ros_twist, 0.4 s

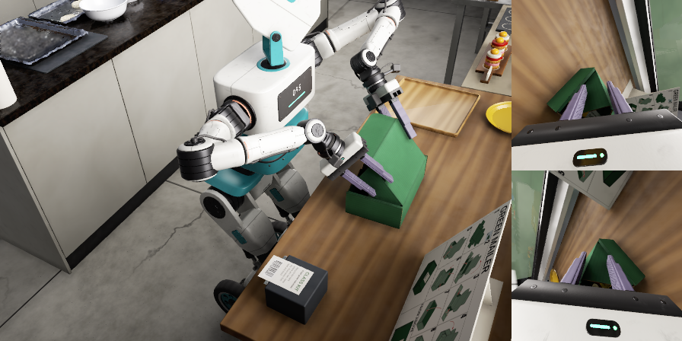R 490 -149 957, 62 36 -70, -57 -41 -71, 50. L 470 86 958, 68 -23 -70, 63 -30 71, 50. Base. Camera 833 -1143 1869, -47 61 -63, 83 55 -8

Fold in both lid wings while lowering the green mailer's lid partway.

right_twist: {linear: {x: -0.025, y: -0.004, z: -0.040}, angular: {x: 0.09, y: 0.39, z: 0.11}}
right_gripper: {position: 0.050}
left_twist: {linear: {x: -0.026, y: 0.001, z: -0.041}, angular: {x: -0.18, y: 0.36, z: -0.10}}
left_gripper: {position: 0.050}
cmd_vel: {linear: {x: 0.000, y: 0.000}, angular: {z: 0.000}}
